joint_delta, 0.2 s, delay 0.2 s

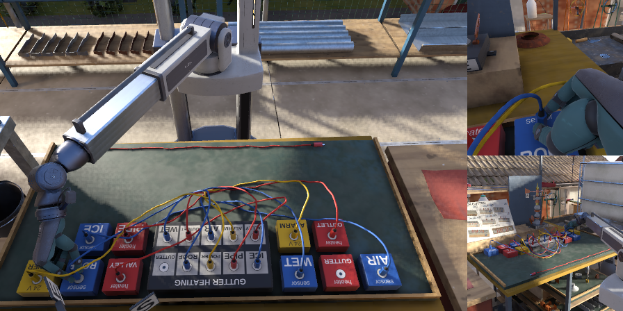R joints 29 92 284 37 -51 4, 885 -321 81, 36 52 -77, 84 -54 3, 0, tips 16 42 121, 16 66 123, 7 32 69, -8 29 63, -17 31 56. Torso joints 575. Base. Camera 1197 34 849, -64 4 -77, 6 100 0

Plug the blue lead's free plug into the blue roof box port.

R476515502363491537500t501513494i502487497m500501500r500500499l500500500
